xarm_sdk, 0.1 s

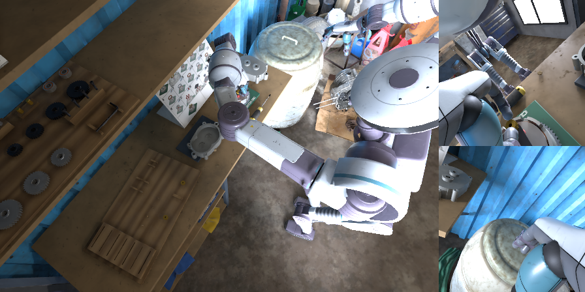R 299 -654 151, 0 0 -100, 94 -35 0, 119, tips 21 -14 152, 30 130 154, 6 130 155. L 656 -213 97, -1 0 -100, 92 -39 -1, 6, tips 25 -40 133, 27 -77 136, 9 -55 79. Base. Camera 324 556 1185, 23 -37 -90, -89 -44 -5
right.set_servo_cartesian([299.3, -653.5, 151.3, -179.8, 0.3, 69.5])
right.set_gripper_position(850)
right.move_thumb(21.3, -13.6, 151.9)
right.move_index(29.9, 129.6, 153.6)
right.move_middle(5.8, 130.3, 154.5)
left.set_servo_cartesian([655.9, -212.8, 97.0, -179.3, 0.3, 67.4])
left.set_gripper_position(43)
left.move_thumb(24.9, -39.7, 132.9)
left.move_index(27.1, -76.8, 135.8)
left.move_middle(9.0, -55.5, 78.9)
base.move(0.0, 0.0, 0.0)

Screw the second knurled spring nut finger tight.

right.move_thumb(21.2, -13.5, 151.9)
left.set_servo_cartesian([656.0, -212.7, 97.0, -179.3, 0.2, 67.4])
left.set_gripper_position(62)
left.move_thumb(24.9, -38.2, 132.9)
left.move_index(27.2, -77.8, 135.8)
left.move_middle(8.9, -55.0, 81.4)
